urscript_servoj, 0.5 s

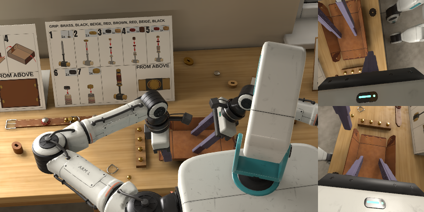R joints 63 27 -78 91 81 -58 -26, 480 35 22, 6 57 -82, 99 -11 0, 60. L joints 82 46 -89 115 87 -81 -28, 400 143 71, -2 -14 -99, -99 11 0, 0. Torso joints 335. Base. Camera -490 271 1407, 63 -7 -77, -14 -99 -2
servoj([1.0994, 0.4780, -1.3590, 1.5955, 1.4131, -1.0066, -0.4593]) # right
rq_move(135) # right
servoj([1.4390, 0.8072, -1.5562, 2.0057, 1.5208, -1.4105, -0.4894]) # left
rq_move(255) # left
set_torso([0.335])
set_base([0.000, 0.000, 0.0000])

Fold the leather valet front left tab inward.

servoj([1.0901, 0.4753, -1.3621, 1.5866, 1.4089, -0.9983, -0.4673]) # right
rq_move(91) # right
servoj([1.4132, 0.8405, -1.5721, 2.0191, 1.4940, -1.3953, -0.5095]) # left
set_torso([0.336])
